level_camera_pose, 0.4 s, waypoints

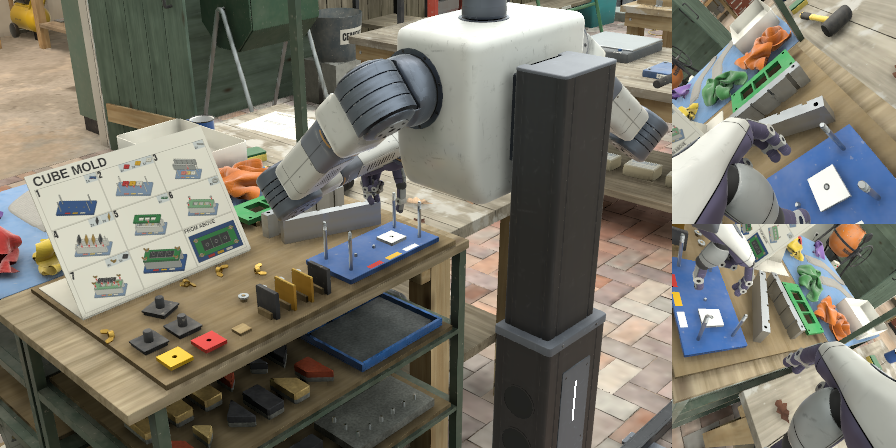R 276 658 1898, 0 100 0, -99 0 10, 96, tips 15 -11 123, 23 106 124, 6 106 125, -10 40 66, -21 39 59. L 81 738 1745, 0 100 0, 69 0 -72, 60, tips 15 -9 125, 24 -84 126, 7 -85 125, -10 -40 65, -22 -39 59. Base. Camera 861, -2 41 91, 100 4 0
R569665725500600500401500510096t500500500i500500500m500500500r500500500l500500500 L520685686500600500569500428060t500500500i500500500m500500500r500500500l500500500 B500500500

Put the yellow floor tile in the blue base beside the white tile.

R569664724500600500401500510096t500499500 L501680665500600499569499428061i500499500m500499500l501499500
